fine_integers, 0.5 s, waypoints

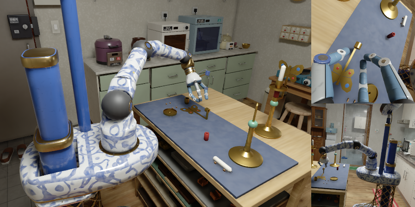R 554 230 903, 12 -61 -79, -98 -20 0, 28, tips 0 -45 147, 9 5 147, -9 5 148. Base. Camera -70 -757 1410, 31 85 -43, 94 -34 2
55429,22961,90287,20347,-16654,7032,2819,0,-4518,14667,888,535,14741,-926,546,14752,0,0,0

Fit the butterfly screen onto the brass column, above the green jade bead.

55967,21465,88343,20212,-16775,6993,2476,0,-4539,14667,756,434,14696,-710,364,14668,3,1,-2
